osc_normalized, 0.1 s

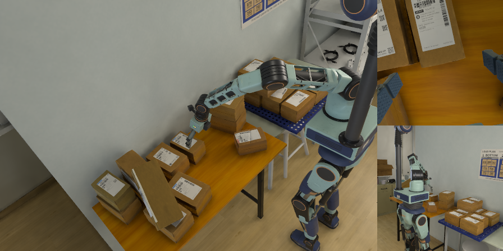R 542 423 919, 31 5 -95, 16 -99 -1, 133. Base. Camera -333 1048 2027, 60 -41 -68, -67 -72 -16

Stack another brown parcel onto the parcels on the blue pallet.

[0.074, 0.007, -0.033, 0.000, 0.000, 0.000, -0.70, 0.000, 0.000, 0.000]
